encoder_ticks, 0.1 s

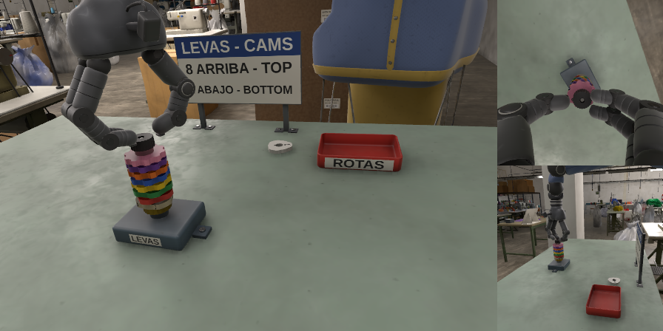R joints 114 19 -117 82 -74 24 166, 883 -79 148, 1 1 -100, 97 -25 1, 31, tips 0 -28 158, 15 25 156, -15 26 160. Torso joints 624. Camera 1140 293 315, -70 -54 -46, -58 81 -8
3347,2259,721,2983,1204,2325,3938,31,0,-28,158,15,25,156,-15,26,160,624

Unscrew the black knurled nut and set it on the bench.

3342,2258,718,2980,1204,2327,3934,33,0,-28,158,15,29,162,-15,26,160,624
